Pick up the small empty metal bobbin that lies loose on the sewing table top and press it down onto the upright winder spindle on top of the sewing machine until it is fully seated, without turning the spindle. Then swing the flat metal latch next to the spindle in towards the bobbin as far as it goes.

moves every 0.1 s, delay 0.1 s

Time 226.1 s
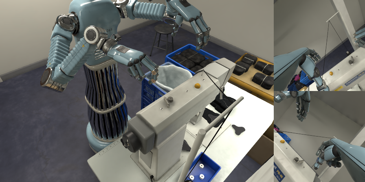C544 R509616387529593479577464446035t516563627i526615627m507616628r490563572l479561562e411637409 L551596424500600500436500577108t516477626i525345627m507345627r489344622l472344603e548602503

hold
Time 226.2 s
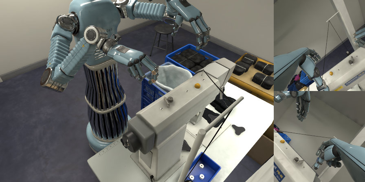C544 R509616387529593479577464446035t516563627i526615627m507616628r490563572l479561562e411637409 L551596424500600500436500577108t516477626i525345627m507345627r489344622l472344603e548602503

done
